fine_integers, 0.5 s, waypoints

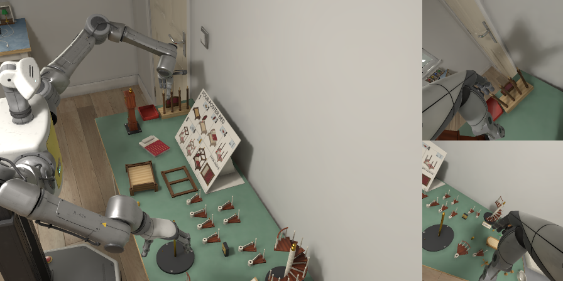R 439 -475 311, 0 0 -100, 100 0 0, 104, tips 9 -10 133, 25 112 135, 7 113 135, -11 113 131. L 626 531 205, -1 0 -100, -4 -100 0, 82, tips 11 -2 134, 25 -100 136, 6 -101 135, -11 -101 131. Base. Camera 346 -1270 1376, 21 75 -63, 97 -25 3
43860,-47469,31073,-22201,-22201,12,10370,876,-997,13307,2489,11225,13492,652,11268,13534,-1137,11308,13135,62555,53079,20527,31396,-684,-98,8244,1065,-203,13383,2475,-10039,13565,641,-10095,13525,-1128,-10125,13127,0,0,0

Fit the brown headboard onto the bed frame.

43853,-47454,31075,-22192,-22191,0,10370,877,-993,13308,2491,11221,13493,655,11266,13535,-1140,11305,13136,66830,62844,20766,31478,1617,4,4527,1399,-2121,13375,2471,-8006,13557,637,-7941,13530,-1124,-7964,13128,-15,9,-3
